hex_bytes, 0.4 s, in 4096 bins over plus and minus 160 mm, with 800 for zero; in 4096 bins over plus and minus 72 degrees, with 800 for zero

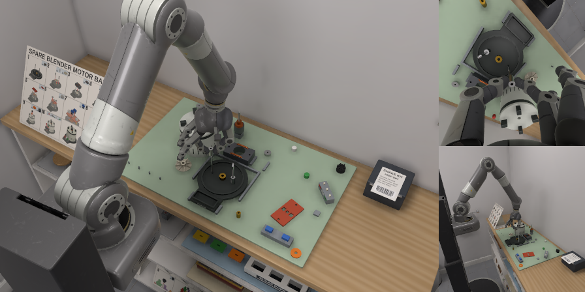R -49 1045 970, -9 100 -2, -99 -10 -7, 7, tips 0 -17 175, 30 96 176, 0 13 178, -30 94 177. Base. Camera 1197, -2 73 68, 100 2 0

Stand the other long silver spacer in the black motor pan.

7FD7E2937800800800FFF800800800800800800800800800800800800800800800
